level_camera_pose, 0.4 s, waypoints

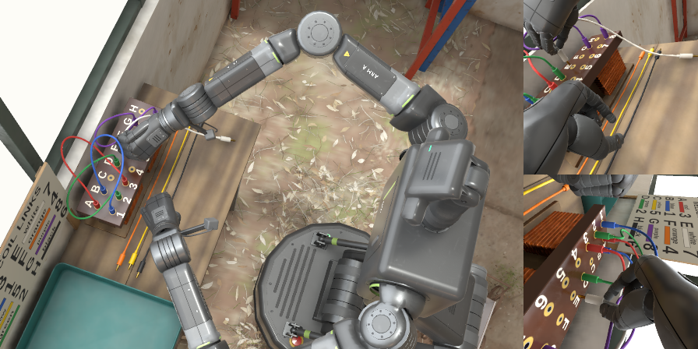R -189 1324 548, -74 61 28, -36 0 -93, 0, tips 15 37 124, 16 56 125, 6 44 66, -10 42 59, -22 40 54. L -71 1414 413, 12 97 22, 45 14 -88, 8, tips 15 -30 125, 15 -63 126, 6 -43 75, -10 -40 66, -21 -39 60. Base. Camera 1509, 10 94 34, 99 -10 0
R453831387426561528464500407000t500500500i500500500m500500500r500500500l500500500 L482853353512597522545514412008t500500500i500500500m500500500r500500500l500500500 B500500500

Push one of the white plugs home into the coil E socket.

R453834388426561527464499407000t500504499i500495498r500500499l501500500 Lm501500500r499500500l500500499
